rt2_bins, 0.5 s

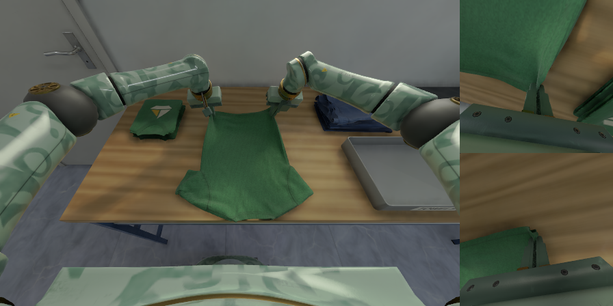R 654 -174 61, 31 11 -95, 1 -99 -11, 3. L 654 74 60, 30 -11 -95, 1 99 -12, 3. Base. Head 0 54. Camera 160 0 473, 58 0 -81, 0 -100 0

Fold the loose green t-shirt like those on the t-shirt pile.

0 129 128 119 128 130 128 248 130 128 120 128 128 128 253 128 128 128 128 128
